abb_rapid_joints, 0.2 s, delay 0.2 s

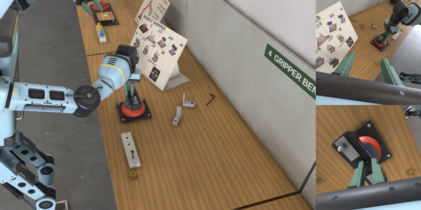R joints 79 0 -60 63 -127 101 165, 541 -2 117, 0 1 -100, -92 39 0, 16. L joints 60 83 -28 100 -54 67 -45, 467 393 369, 44 -69 -57, -84 -54 0, 60. Torso joints 489. Base. Camera 345 -1103 938, 23 74 -63, 96 -29 1
T_ROB_R: MoveAbsJ [78.5,0.4,-60.1,63.3,-126.8,101.5,165.1], vmax, fine, tool0;
T_ROB_R: g_MoveTo 16.2;
T_ROB_L: MoveAbsJ [59.6,83.0,-27.6,100.5,-54.3,67.3,-44.7], vmax, fine, tool0;
T_ROB_L: g_MoveTo 59.6;
Set_torso [489.4];
Set_base [0.0,0.0,0.0];

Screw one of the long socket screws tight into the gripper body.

T_ROB_R: MoveAbsJ [80.0,0.9,-62.6,62.9,-124.1,100.2,148.5], vmax, fine, tool0;
Set_base [-0.1,0.0,0.0];
